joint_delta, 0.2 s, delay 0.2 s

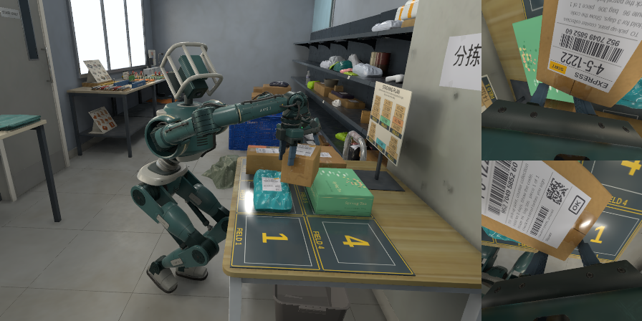R joints 116 27 -101 66 110 -103 -6, 544 -196 935, -3 -3 -100, 69 -72 0, 54. L joints 109 -3 -92 50 88 -89 -37, 609 -24 928, 37 4 -93, -93 0 -37, 43. Torso joints 186. Base. Camera 778 -1247 1307, -34 88 -34, 93 37 3

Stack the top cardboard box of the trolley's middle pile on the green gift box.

R502496503506502504500495 L503492501497502498509501 B585461613
